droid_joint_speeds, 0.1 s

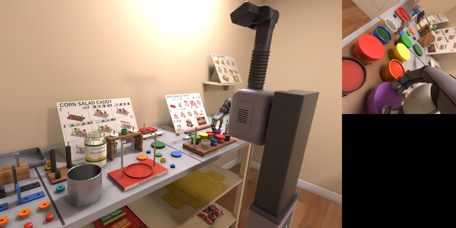R joints 119 91 48 103 -57 -63 -75, 389 -308 936, 1 0 -100, 26 97 0, 31, tips 13 17 105, 20 60 105, 5 61 105, -8 34 56. Torso joints 812. Base. Camera -291 806 1317, 69 -68 -23, -69 -72 6

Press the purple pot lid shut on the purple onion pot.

[0.19, 0.12, 0.22, 0.16, -0.12, -0.31, 0.30, 0.63, 0.000, 0.000, 0.000, 0.000, 0.000, 0.000, 0.000, 0.000, 0.000, 0.000, 0.000, 0.000, 0.002, 0.000, 0.000, 0.00]
